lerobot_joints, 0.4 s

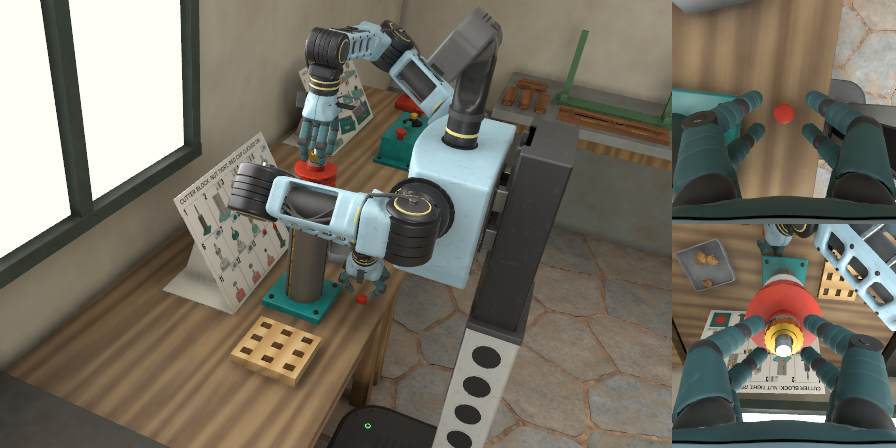R joints 118 22 -83 106 120 -98 -6, 339 -15 395, 0 0 -100, -8 100 0, 35, tips 18 -25 131, 19 26 131, -19 25 131, -19 -26 131. L joints 90 4 -128 128 -141 46 -28, 207 -74 53, 4 -42 -91, -99 -11 0, 39, tips 19 27 131, 19 -27 131, -19 -28 131, -19 27 131. Torso joints 661. Base. Camera -81 1073 954, 26 -80 -53, -92 -37 11
{"right_j1.pos": 118.2, "right_j2.pos": 22.1, "right_j3.pos": -83.3, "right_j4.pos": 106.3, "right_j5.pos": 120.3, "right_j6.pos": -98.2, "right_j7.pos": -6.4, "right_grip.pos": 31, "right_thumb_x.pos": 18.4, "right_thumb_y.pos": -25.4, "right_thumb_z.pos": 130.7, "right_index_x.pos": 18.6, "right_index_y.pos": 25.9, "right_index_z.pos": 131.1, "right_middle_x.pos": -18.6, "right_middle_y.pos": 25.2, "right_middle_z.pos": 131.4, "right_ring_x.pos": -18.6, "right_ring_y.pos": -25.5, "right_ring_z.pos": 131.2, "left_j1.pos": 90.2, "left_j2.pos": 3.6, "left_j3.pos": -128.0, "left_j4.pos": 127.7, "left_j5.pos": -140.7, "left_j6.pos": 46.1, "left_j7.pos": -27.8, "left_grip.pos": 35, "left_thumb_x.pos": 18.8, "left_thumb_y.pos": 27.4, "left_thumb_z.pos": 131.1, "left_index_x.pos": 18.6, "left_index_y.pos": -27.5, "left_index_z.pos": 130.8, "left_middle_x.pos": -18.6, "left_middle_y.pos": -27.7, "left_middle_z.pos": 130.9, "left_ring_x.pos": -18.6, "left_ring_y.pos": 27.1, "left_ring_z.pos": 130.7, "t1.pos": 661.1, "forward.pos": 0.0, "left.pos": 0.0, "turn_left.pos": 0.0}

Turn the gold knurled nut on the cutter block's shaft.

{"right_j1.pos": 111.7, "right_j2.pos": 20.7, "right_j3.pos": -77.0, "right_j4.pos": 106.2, "right_j5.pos": 115.9, "right_j6.pos": -103.4, "right_j7.pos": -61.9, "right_grip.pos": 32, "right_thumb_x.pos": 18.6, "right_thumb_y.pos": -25.1, "right_thumb_z.pos": 130.6, "right_index_x.pos": 18.6, "right_index_y.pos": 26.0, "right_index_z.pos": 131.0, "right_middle_x.pos": -18.6, "right_middle_y.pos": 25.1, "right_middle_z.pos": 131.5, "right_ring_x.pos": -18.6, "right_ring_y.pos": -26.1, "right_ring_z.pos": 131.3, "left_j1.pos": 90.2, "left_j2.pos": 3.6, "left_j3.pos": -128.0, "left_j4.pos": 127.7, "left_j5.pos": -140.7, "left_j6.pos": 46.1, "left_j7.pos": -27.8, "left_grip.pos": 35, "left_thumb_x.pos": 18.8, "left_thumb_y.pos": 28.0, "left_thumb_z.pos": 131.0, "left_index_x.pos": 18.6, "left_index_y.pos": -27.4, "left_index_z.pos": 130.7, "left_middle_x.pos": -18.6, "left_middle_y.pos": -28.0, "left_middle_z.pos": 131.2, "left_ring_x.pos": -18.6, "left_ring_y.pos": 28.0, "left_ring_z.pos": 130.6, "t1.pos": 661.2, "forward.pos": 0.0, "left.pos": 0.1, "turn_left.pos": 0.0}
